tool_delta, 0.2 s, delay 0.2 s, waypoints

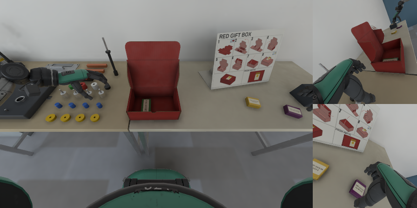R 697 377 305, -2 100 0, 41 1 91, 84, tips 15 -3 124, 21 96 125, 4 96 125, -12 96 121, -27 97 106. L -267 341 337, 35 93 12, -70 34 -62, 80, tips 15 1 125, 21 -94 125, 4 -94 125, -12 -94 122, -28 -96 107. Base. Head 0 45. Camera 1275, 0 80 60, 100 0 0

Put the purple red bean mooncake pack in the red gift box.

R482512501499499507501t500500500i500500500m500500500r500500500l500500500 L500500500501500500501t500500500i500500500m500501500r500500500l500501500 B500500500
